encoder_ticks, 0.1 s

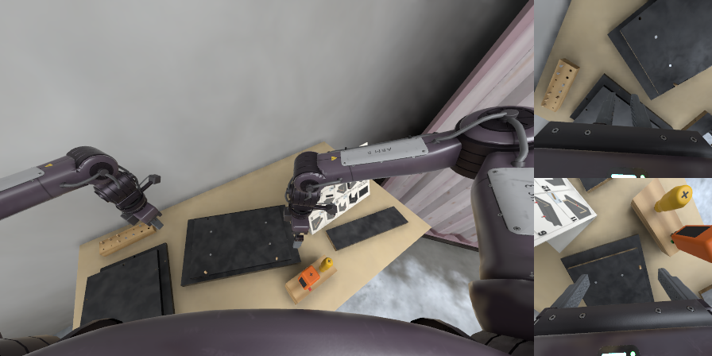R joints 98 28 -118 112 -65 -2 84, 395 -96 990, -1 -1 -100, -100 3 1, 110. L joints 92 77 -108 108 -75 -4 -89, 406 383 1004, 0 0 -100, -49 -87 0, 24. Torso joints 865. Base. Head 0 50. Camera 133 3 1572, 64 0 -77, 0 -100 0
3167,2363,704,3320,1305,2030,2998,110,3100,2920,822,3274,1195,1999,1036,24,865,0,0,2048,2047,2616

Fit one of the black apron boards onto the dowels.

3109,2329,684,3274,1344,1983,2975,110,3100,2918,823,3276,1194,1997,1039,24,865,0,0,2048,2047,2616
